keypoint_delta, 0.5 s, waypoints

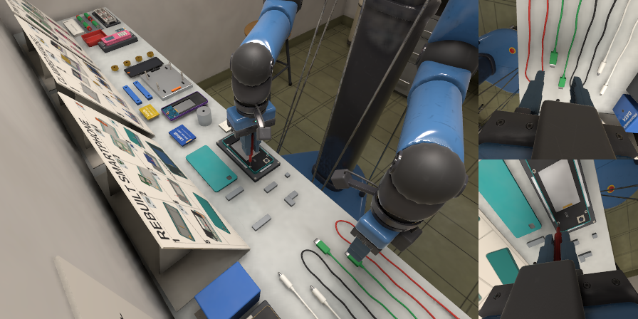R 15 504 444, 0 100 0, 91 0 42, 13. L 222 503 199, 0 100 0, -78 0 -62, 43. Base. Camera 605, -2 78 63, 100 2 0

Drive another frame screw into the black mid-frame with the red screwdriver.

R499500501532500493471500506 L500500500 B500500500
